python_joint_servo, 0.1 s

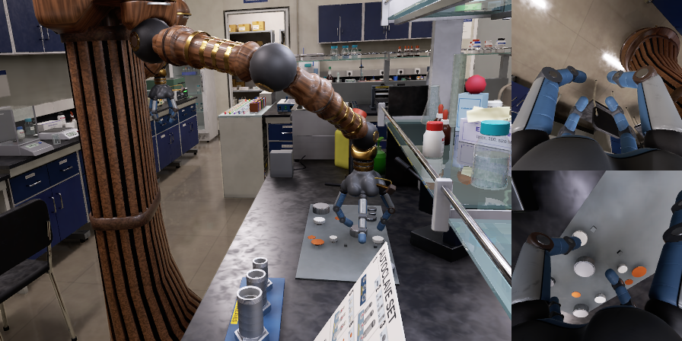R joints 49 83 -121 89 82 -59 -118, 684 -334 68, 1 0 -100, -95 30 -1, 71, tips 0 -52 179, 145 0 158, 0 38 171, -146 0 158. L joints -8 -57 96 132 67 -115 108, -55 636 284, 0 0 -100, 90 -43 0, 60, tips 0 40 179, 39 0 178, 0 -39 178, -39 0 178. Torso joints 516. Base. Camera 307 -1538 606, 4 96 -27, 100 -6 -4
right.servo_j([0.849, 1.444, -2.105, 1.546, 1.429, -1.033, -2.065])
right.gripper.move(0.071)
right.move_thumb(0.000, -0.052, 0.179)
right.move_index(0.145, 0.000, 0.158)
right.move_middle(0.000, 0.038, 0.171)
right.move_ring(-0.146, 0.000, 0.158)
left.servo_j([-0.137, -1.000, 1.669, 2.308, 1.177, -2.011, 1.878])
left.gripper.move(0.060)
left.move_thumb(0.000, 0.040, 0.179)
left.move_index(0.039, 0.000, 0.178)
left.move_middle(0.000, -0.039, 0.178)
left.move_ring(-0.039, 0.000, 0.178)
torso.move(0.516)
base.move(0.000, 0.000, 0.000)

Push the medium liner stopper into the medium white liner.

right.servo_j([0.828, 1.443, -2.104, 1.499, 1.450, -1.028, -2.156])
right.gripper.move(0.052)
right.move_thumb(0.000, -0.040, 0.172)
right.move_index(0.146, 0.000, 0.158)
right.move_middle(0.000, 0.031, 0.163)
left.servo_j([-0.136, -0.999, 1.667, 2.308, 1.176, -2.010, 1.877])
left.gripper.move(0.059)
left.move_thumb(0.000, 0.040, 0.178)
left.move_index(0.040, 0.000, 0.179)
left.move_middle(0.000, -0.040, 0.179)
left.move_ring(-0.040, 0.000, 0.179)
